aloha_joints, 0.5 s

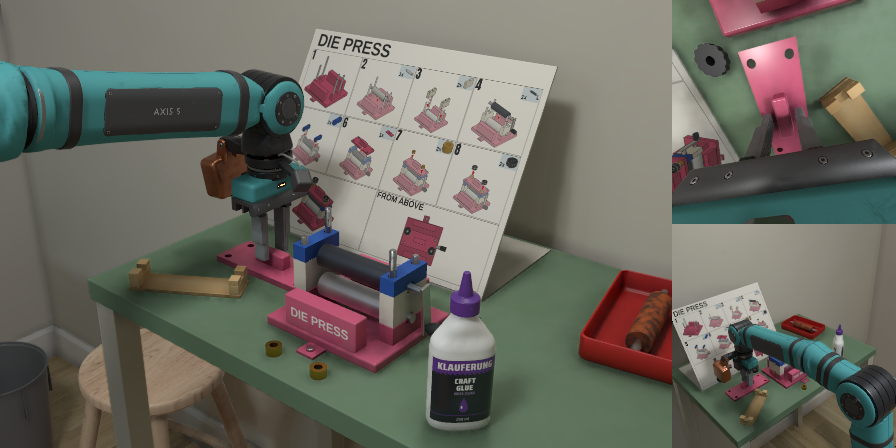R joints 17 7 94 0 79 -92, 697 -193 38, 0 0 -100, -97 26 0, 31. Camera -274 -767 578, 82 40 -41, 43 -90 -1
[0.296, 0.117, 1.640, 0.003, 1.382, -1.606, 0.28]

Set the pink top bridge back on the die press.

[0.295, 0.120, 1.663, 0.003, 1.356, -1.605, 0.28]
